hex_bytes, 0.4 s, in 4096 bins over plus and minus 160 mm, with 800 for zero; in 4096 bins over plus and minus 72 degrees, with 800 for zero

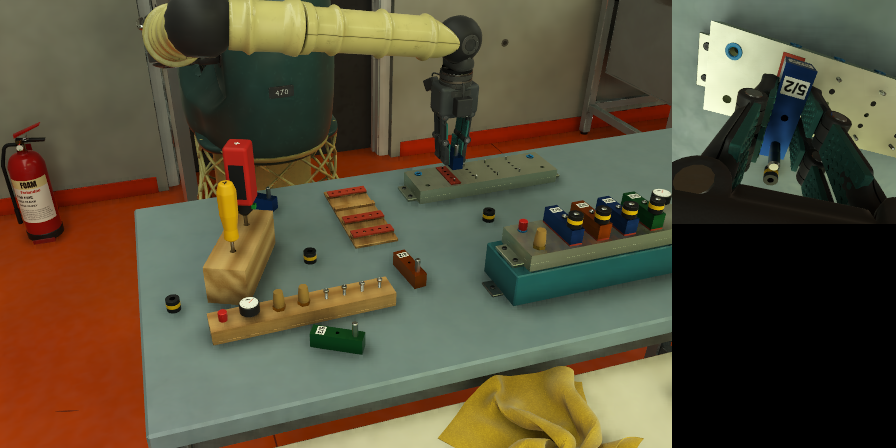R 223 590 1247, 0 100 0, 96 0 27, 22. Base. Camera 677, -1 52 85, 100 2 0

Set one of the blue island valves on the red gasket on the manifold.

7FE7FD91A800800800FFF800800800
